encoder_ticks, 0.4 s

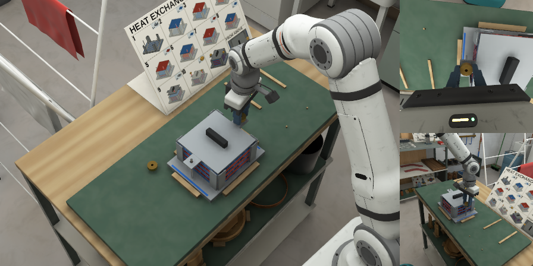R joints 11 33 107 0 39 155, 569 -96 977, 1 0 -100, -26 97 0, 27. Torso joints 576. Base. Camera -12 539 2047, 46 -38 -80, -65 -76 -1
2169,2425,3266,2047,2496,3807,27,576,0,0,2048

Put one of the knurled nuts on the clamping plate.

2170,2425,3267,2046,2496,3951,14,576,0,0,2048
